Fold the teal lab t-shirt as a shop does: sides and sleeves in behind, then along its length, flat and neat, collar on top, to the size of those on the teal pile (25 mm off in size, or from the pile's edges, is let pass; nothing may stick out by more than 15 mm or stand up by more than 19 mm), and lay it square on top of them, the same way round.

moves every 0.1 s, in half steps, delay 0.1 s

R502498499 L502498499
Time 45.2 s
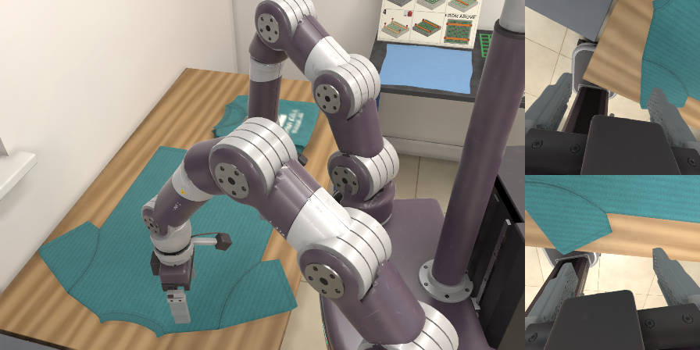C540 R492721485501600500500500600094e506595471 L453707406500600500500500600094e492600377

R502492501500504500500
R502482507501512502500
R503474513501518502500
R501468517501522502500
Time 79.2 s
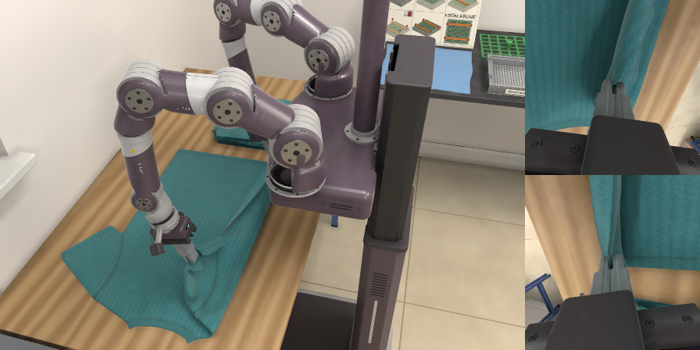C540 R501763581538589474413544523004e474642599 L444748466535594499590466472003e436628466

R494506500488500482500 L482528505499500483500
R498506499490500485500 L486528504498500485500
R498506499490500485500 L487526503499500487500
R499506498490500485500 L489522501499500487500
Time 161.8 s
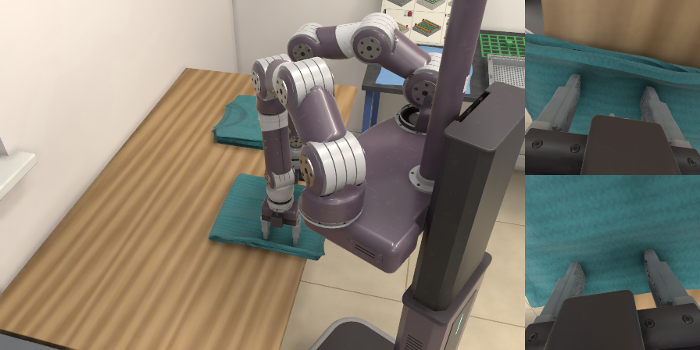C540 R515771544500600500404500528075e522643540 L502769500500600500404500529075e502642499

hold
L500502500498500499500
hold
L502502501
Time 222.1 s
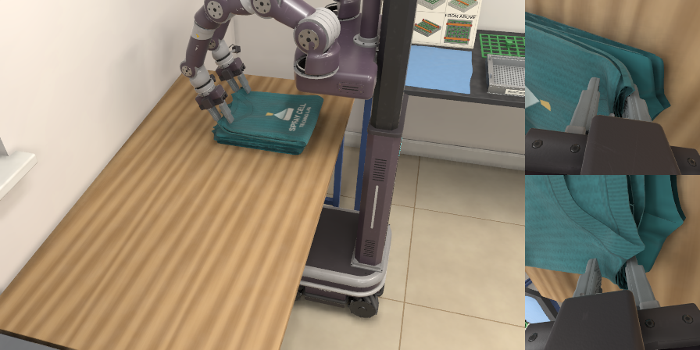C540 R473758676543590490414544526032e485646679 L458755627542590486414544524032e466645618

R479496507503500505500 L479496507500502506500
R479496507502500507500 L479496507500500506500
R478496506502500507500 L478496506502500507500
R476496506502498507500 L478498506502500507500
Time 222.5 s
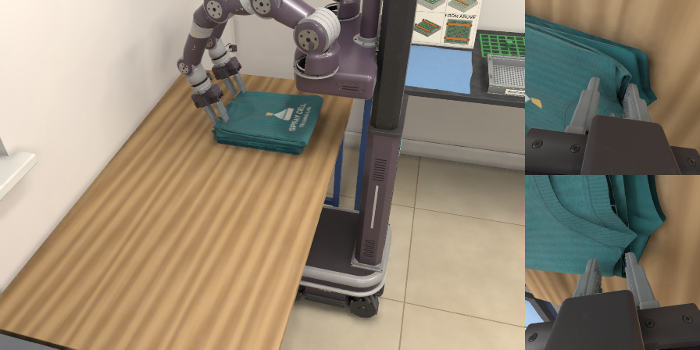C540 R469757678540591491412541526032e485646679 L454755628538591486412541525032e466645618

R478496506504498509500 L478496506502500509500
R478496506504500509500 L478496506502500509500
R479494507502500509500 L478494506502500509500
R482494505502500509500 L482496505502500509500
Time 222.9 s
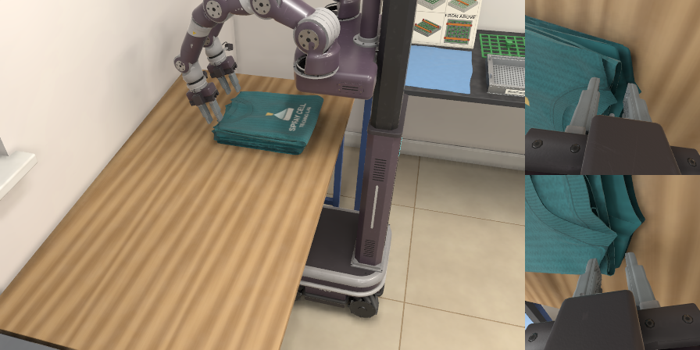C540 R462757679534594494410534526032e485645679 L448754630532594487410535525032e465645618

R484496504502500507500 L484496506502500507500
R489496503503500505500 L489496503501500504500
hold
R500498500 L500498500
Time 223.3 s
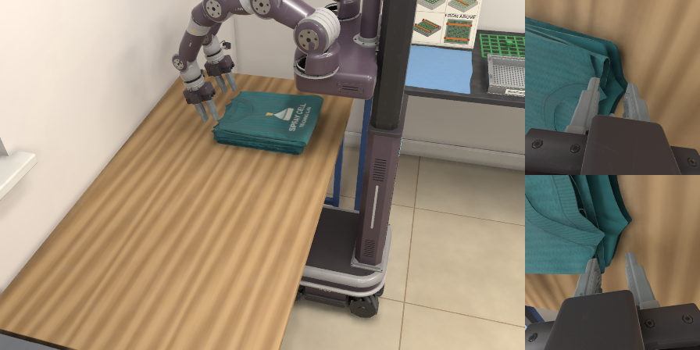C540 R460756680530595495409530527032e485645679 L445754631529595488409531526032e465645618

hold
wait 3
R501478502500500506540 L502478501504502507540
R500454506502500515540 L500456500506502516540
R504438509504502522540 L502438501508500523540
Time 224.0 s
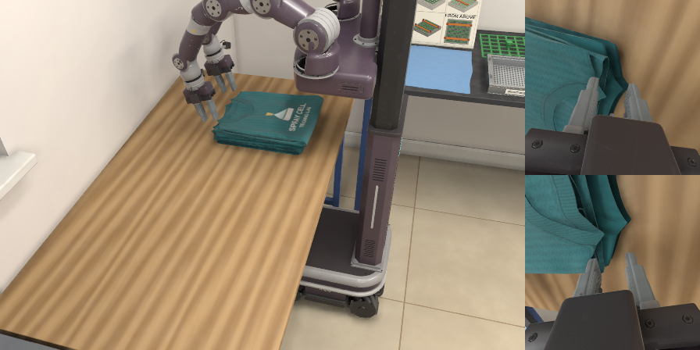C540 R459755680528596495408529527034e485643679 L444753631527596489408529527049e466642618

R508432508506502524529 L506430500508500523522
R513430506505500520500 L511428497507502519500
R520432503503500513500 L516430494506500514500
R535434501502500509500 L530432490504500509500
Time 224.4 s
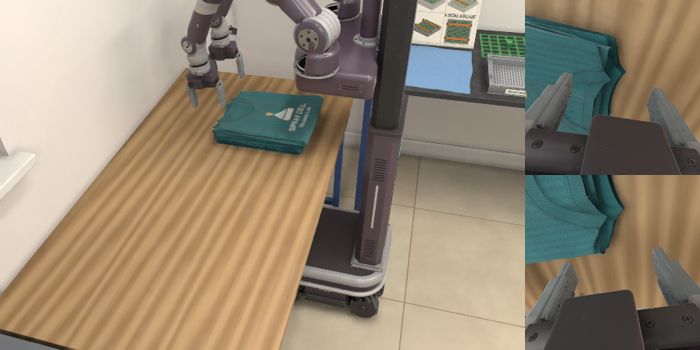C540 R461739682510599498405510528094e495620679 L446737630509599495405510528094e475620614

R550434499500500506500 L544434485503500505500
R566436500501500504500 L561436482501500502500
R581440500501500502500 L574438479501500502500
R592446499501500502500 L583444478503500505500
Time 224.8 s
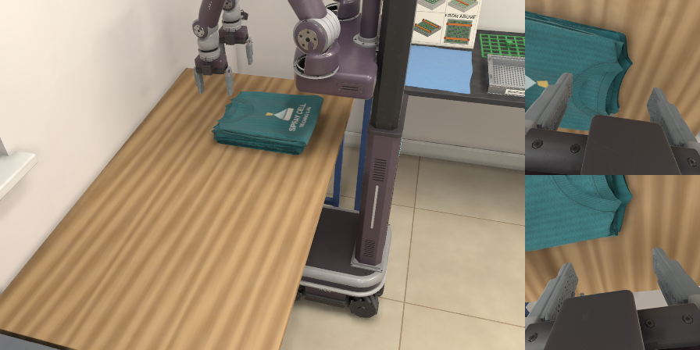C540 R472725682504600499404504528094e508604678 L456723627504600498404504528094e487604609

R596456498501500502500 L590454475
R596466498501500502500 L590464475501500502500
R594472497499500502500 L586472476
R584480496499500502500 L577478478500500500500
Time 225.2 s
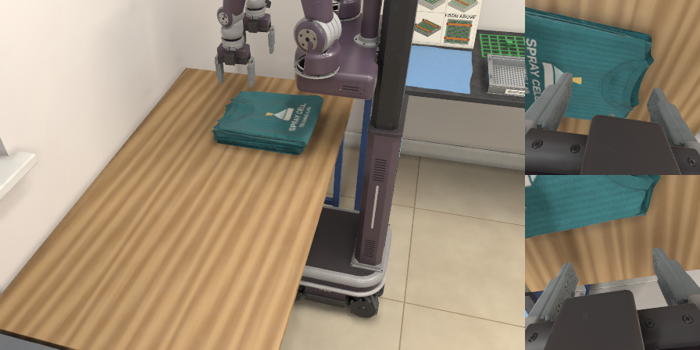C540 R490716682501600500404501528094e521595678 L473714622500600500404500528094e499595605

R568488496 L563486482500500500500
R540494499e513486499 L536492489e519492491
L511498497e502496499
hold
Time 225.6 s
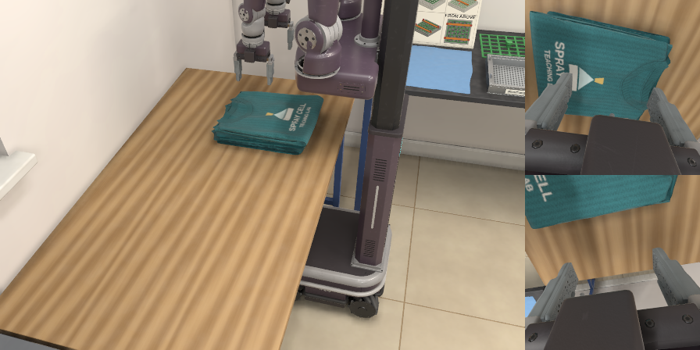C540 R504713681499600499404499528094e530590677 L486711618498600500404498528094e508590601

hold
hold
hold
hold
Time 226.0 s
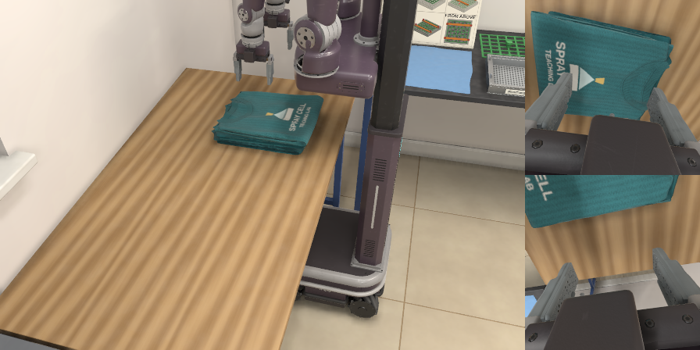C540 R504713681500600499404500528094e530590677 L486711619499600500404499528094e508590601

R502500499
hold
hold
hold
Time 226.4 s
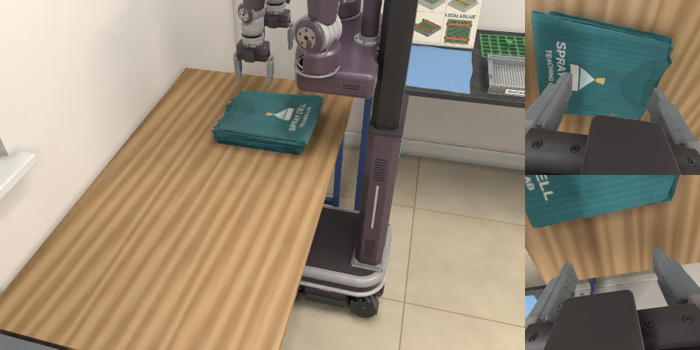C540 R504713681500600499404500528094e529590677 L486711619499600500404499528094e508590601

R492502512
R482508528
R472512540502500501500
R466514547
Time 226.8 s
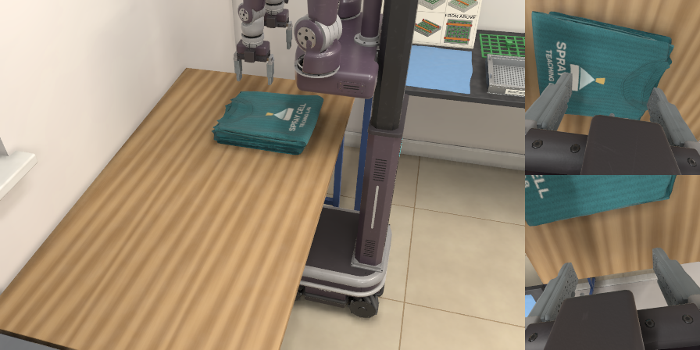C540 R502714684500600499404500528094e528591679 L486711619499600500404499528094e508590601

R463514550
R463514550
R469512543
R476510533
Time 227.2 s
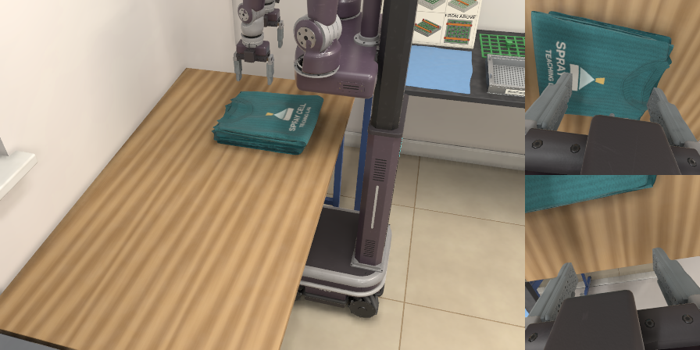C540 R494718696501600499404501528094e520596687 L486711619499600500404499528094e508590601

R486504519
hold
hold
hold
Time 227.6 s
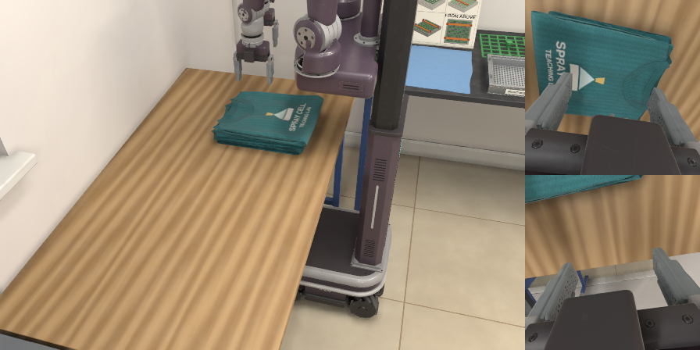C540 R491719699500600500404500528094e519598688 L486711619499600500404499528094e508590601

hold
hold
R499500498
hold
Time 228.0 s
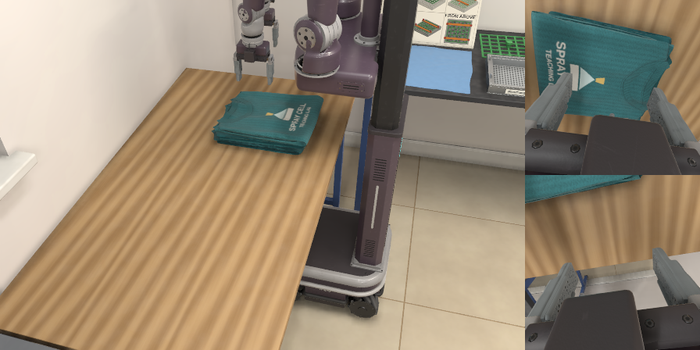C540 R491719699500600500404500528094e519598688 L486711619499600500404499528094e508590601

hold
hold
R502500494500506500494 L500502500500506500494
R501502488500514500500 L500506500500514500500
R502506484500518500494 L499508502500518500494
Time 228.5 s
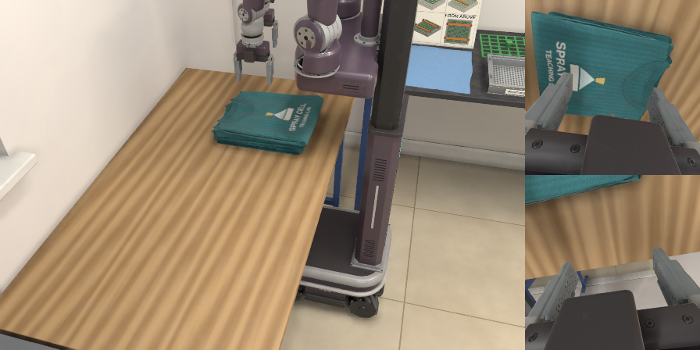C540 R491720698500600500405500531088e518598688 L485712619499600500405500532088e507591602

R500508484500522500500 L498510501500520500500
R499508481500524500494 L498512501500524500494
R500508477500526500500 L497514503502526501500
R501510475500528500494 L497516503502530501494
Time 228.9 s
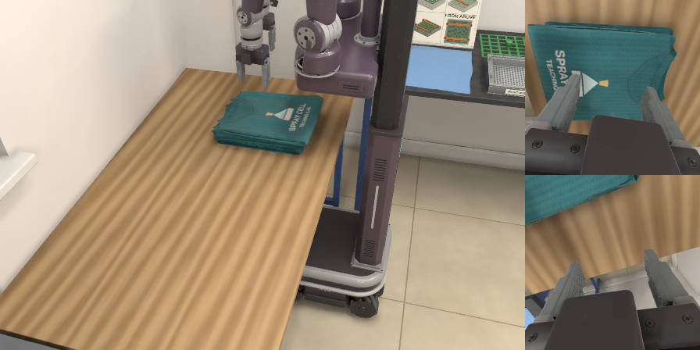C540 R490721695500600500411500545075e517599686 L485714619500600500411500545076e506592603

R501512473500530500500 L497516503500532500500
R502512471499532502500 L495516505500532500500
R502512471499534502500 L495518505500534500500
R500512471500536500500 L496518505500534500500
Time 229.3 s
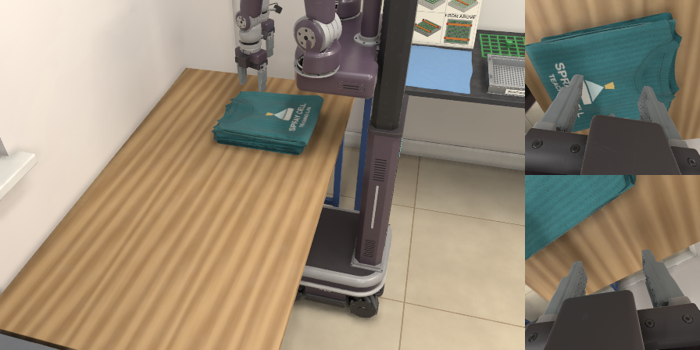C540 R490725689500600501425499567069e514601682 L483718621500600500426500567070e502596606

R500514469498536499500 L497518503500536500500
R500514469498538499500 L495518503500536500500
R500514469500538500500 L495518505500536500500
R501514467499536502500 L495520505502538501500
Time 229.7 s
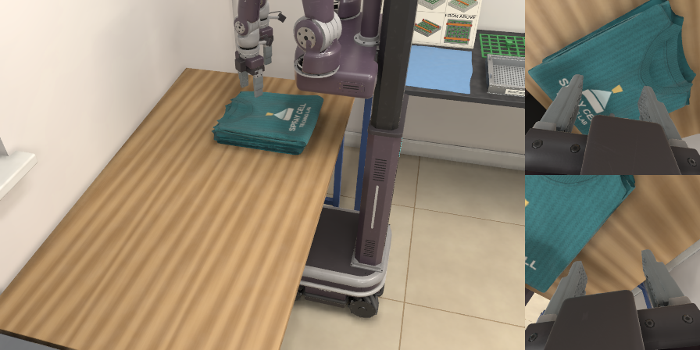C540 R490728682501600501447500585069e511603678 L482723622500600500447500585070e498599609

R501514467498538501500 L496520505502538501500
R500512469498538499500 L496518505499538502500
R500512469500536500500 L495518505499536502500
R500512469499536502500 L496518505500534500500
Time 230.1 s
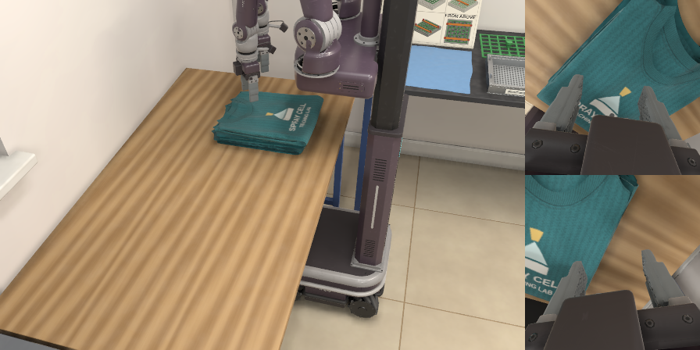C540 R490731675501600501473499596069e509606674 L480727623500600500474500596070e495603611

R502514471498534499500 L495518505500534500500
R501512473498532499500 L497516503500534500500
R501510473500532500500 L497516503500532500500
R501510473500530500500 L497514503500528500500
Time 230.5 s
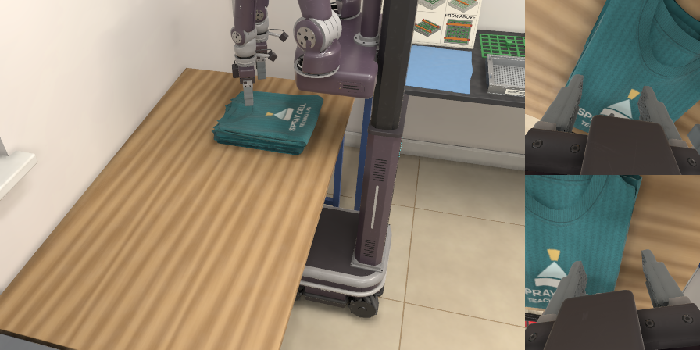C540 R489734669501600501499499600069e507609669 L479731624501600500499500600070e493607613

R501510475499528502500 L497514503502526501500
R502508480499524502500 L497512503502524501500
R501508482498520499500 L497510503499522502500
R500506484498518499500 L499508502499518502500
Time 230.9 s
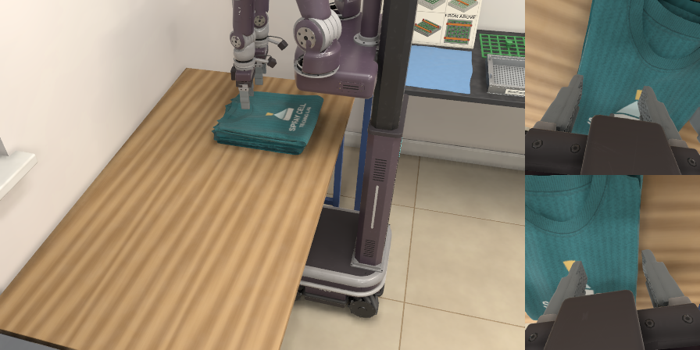C540 R489737665500600501517499598069e506610666 L478734625501600500517499599070e491609614

R502504486500516500500 L499506502500516500500
R502502492e505502495 L500504500
Re506502502
hold
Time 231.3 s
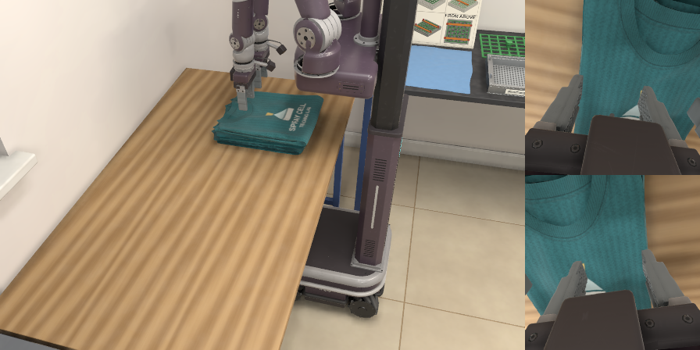C540 R489738662501600501528499596069e506612664 L477736625500600500528500596070e491611615

hold
hold
hold
hold
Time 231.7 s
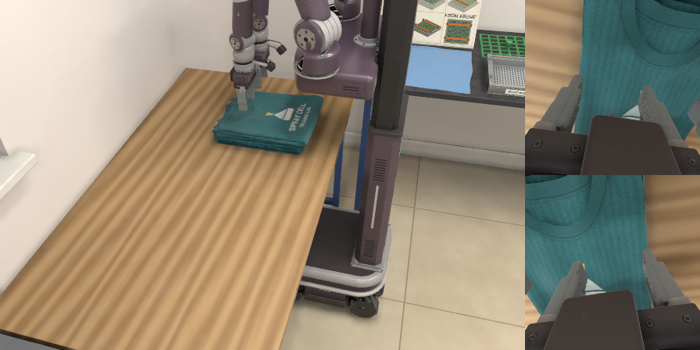C540 R489738662501600500528499596069e506612665 L478736625500600500528500596070e491611615

L502500501
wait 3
B497500500
B486500500
B472500500
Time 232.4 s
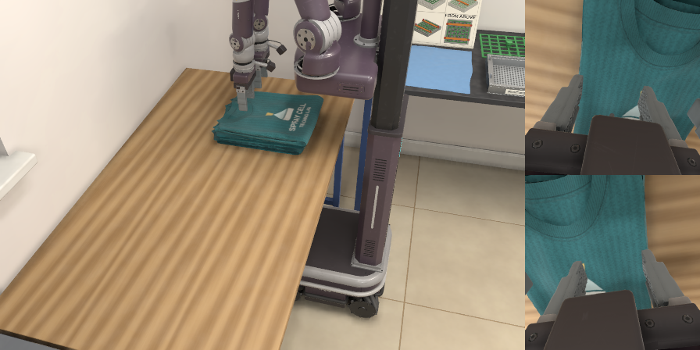C540 R490738662501600500528499596069e509612664 L478736625501600500528500596070e493611614

B459499500
B448499500
B442499501
L500498500 B441499501
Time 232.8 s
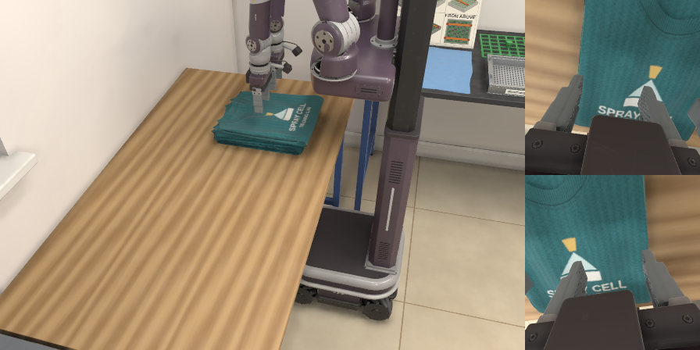C540 R505738657501600500528499596069e523611660 L494736621500600500528500596070e507611610

B444499500
B451499500
B461499500
B474500500
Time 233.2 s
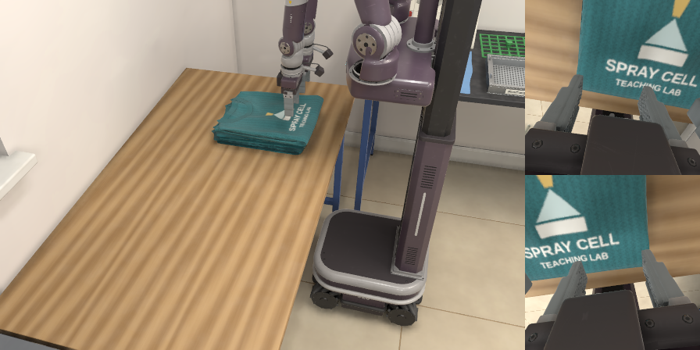C540 R529738650501600501528499596069e546612653 L518736613500600500528500596070e530611603

B488500500
hold
hold
hold
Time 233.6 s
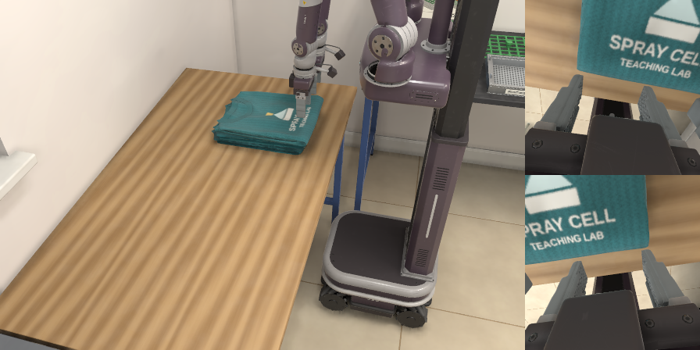C540 R535738649501600501528499596069e552612651 L524736612500600500528500596070e537611601

hold
hold
hold
hold
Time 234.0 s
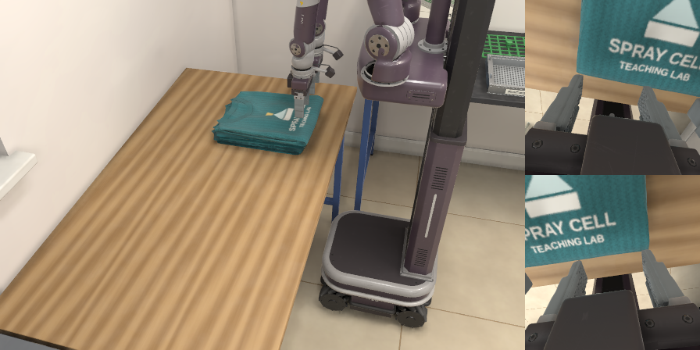C540 R535738649501600501528499596069e553612651 L524736612500600500528500596070e537611601

hold
R502510501 L502510501
R502522501 L504522499
R502534501 L504534499
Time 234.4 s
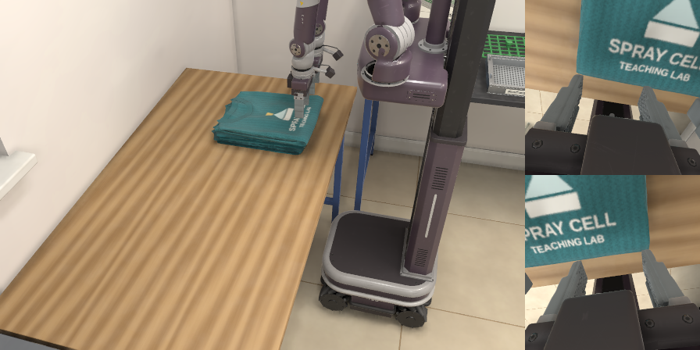C540 R535740649501600500528499596069e551614651 L524738612500600500528500596070e536614602

R502540501 L502540501
R502542501 L502542501
R502540501499500502500 L504540501
R502534501 L504534499
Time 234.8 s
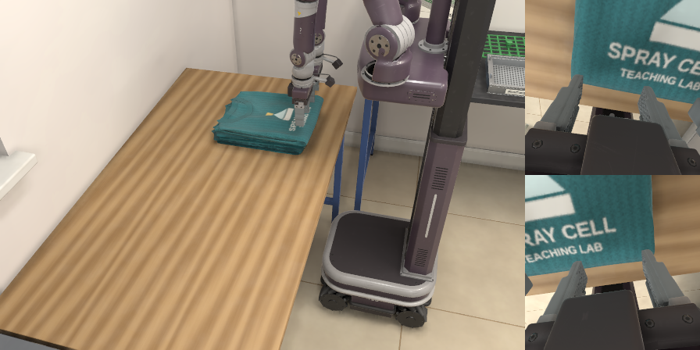C540 R535749649501600500528499596069e547622650 L524747612501600500528500596070e532622605

R504526501 L504524501
R504514499 L504512499
L502504499
hold
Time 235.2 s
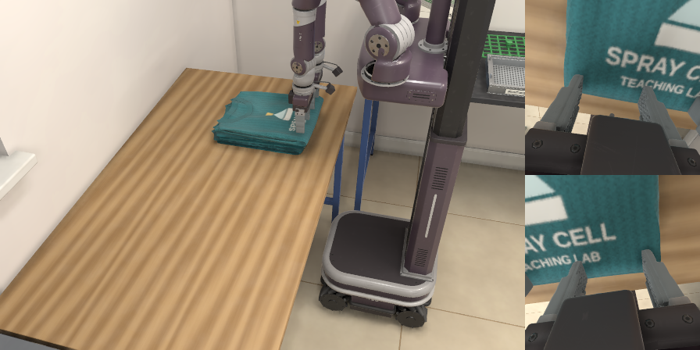C540 R536754649500600500527500596069e545626650 L524752612500600500528500596070e532625606

R500498500
R500500500
R500506500 L502504501
R502512499 L502510501
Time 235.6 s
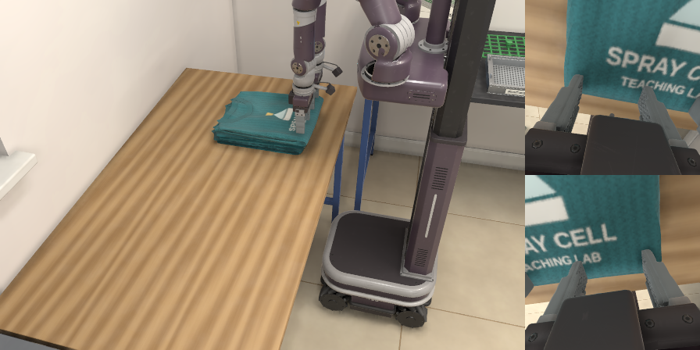C540 R535754649500600500527500596069e545627650 L524752612500600500528500596070e532626606

R502516499 L502516501
R501518498499502502500 L500518500
R502516501 L502516499
R502514501500500500497 L502512499499500502497
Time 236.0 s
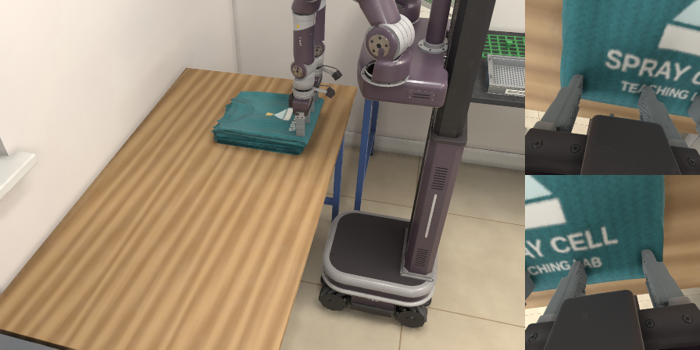C540 R536758649500600500528500596069e544630650 L524756612500600500528500596070e531630607

R502506499500500500496 L502506499
R502502499e538508506 Le526508480
Le530506475
Le532506476
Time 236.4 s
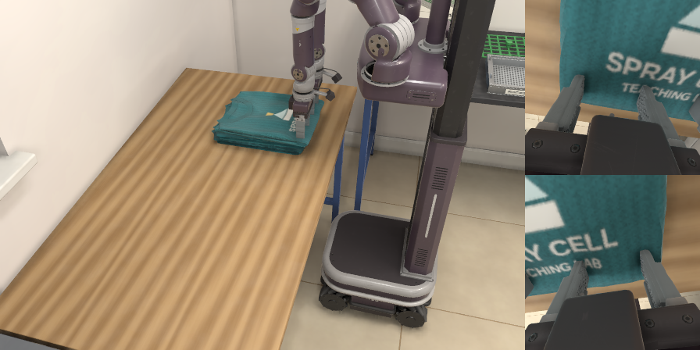C540 R535759649500600500528500596065e547632650 L524757612500600500528500596067e530630608

Le532506476
R500498500500500500503 Le532506476
Le532506476
Le532506476
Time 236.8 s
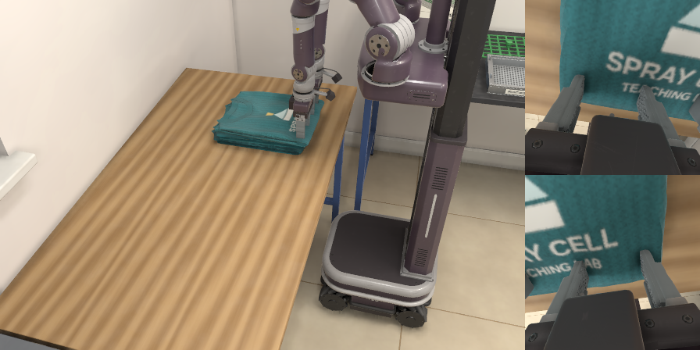C540 R535759649500600500528500596065e548632651 L524757612500600500528500596067e530631608

Le532506476
R502500501 Le532506476
R502500501 Le532506476
R502500501 Le532506476
R504500501 Le532506476
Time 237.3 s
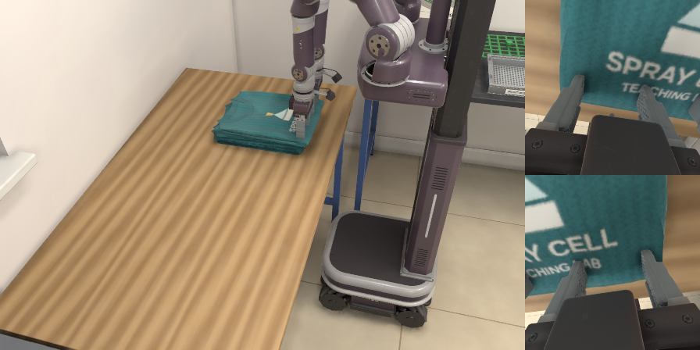C540 R536759649500600500528500596068e548632651 L524757612500600500528500596067e530630608

Le532506476
R502500501 Le532506476
Le532506476
Le532506476
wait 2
L502500501
R502502501
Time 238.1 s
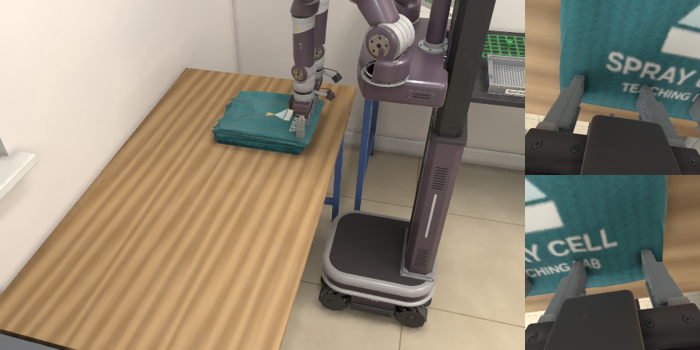C540 R536759649500600500528500596068e548632651 L524757612500600500528500596067e530630608

L502502501
hold
L501502498
L501502498
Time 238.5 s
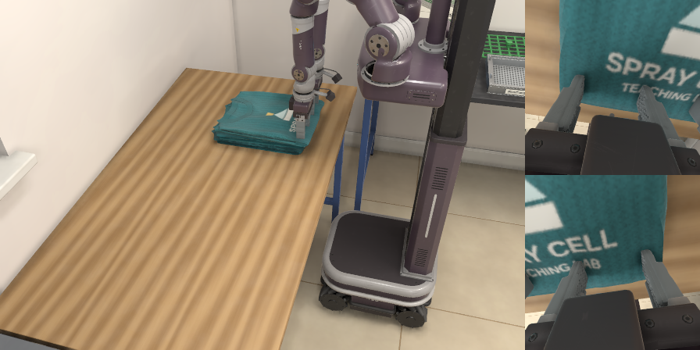C540 R536760649500600500528500596068e548632651 L524758612500600500528501596067e529631609

R502502501 L502502501
L502502501
hold
hold
